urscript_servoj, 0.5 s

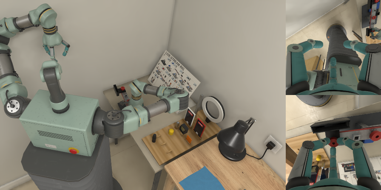R joints 84 54 -105 121 -130 89 -132, 401 -255 168, 0 0 -100, 100 -9 0, 22, tips 0 -19 146, 16 10 146, -18 9 146. L joints 124 38 -79 107 -107 142 -22, 363 170 571, -1 0 -100, 69 -72 -1, 59, tips 0 38 139, 32 -19 139, -32 -19 139. Torso joints 493. Base. Camera -520 -392 1340, 68 7 -73, 17 -98 6
servoj([1.4689, 0.9404, -1.8394, 2.1127, -2.2659, 1.5509, -2.2980]) # right
rq_move(215) # right
set_thumb([0.000, -0.019, 0.146]) # right
set_index([0.016, 0.010, 0.146]) # right
set_middle([-0.018, 0.009, 0.146]) # right
servoj([2.1714, 0.6588, -1.3737, 1.8742, -1.8759, 2.4851, -0.3925]) # left
rq_move(149) # left
set_thumb([0.000, 0.038, 0.139]) # left
set_index([0.032, -0.019, 0.139]) # left
set_middle([-0.032, -0.019, 0.139]) # left
set_torso([0.493])
set_base([0.000, 0.000, 0.0000])

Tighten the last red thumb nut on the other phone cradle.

servoj([1.3297, 0.9572, -1.6610, 2.1132, -2.3480, 1.6712, -1.3751]) # right
rq_move(254) # right
set_thumb([0.000, -0.012, 0.144]) # right
set_index([0.009, 0.005, 0.143]) # right
set_middle([-0.010, 0.005, 0.143]) # right
servoj([2.1712, 0.6578, -1.3751, 1.8719, -1.8767, 2.4849, -0.3941]) # left
set_thumb([0.000, 0.038, 0.140]) # left
set_index([0.033, -0.019, 0.139]) # left
set_base([0.000, 0.000, -0.0002])
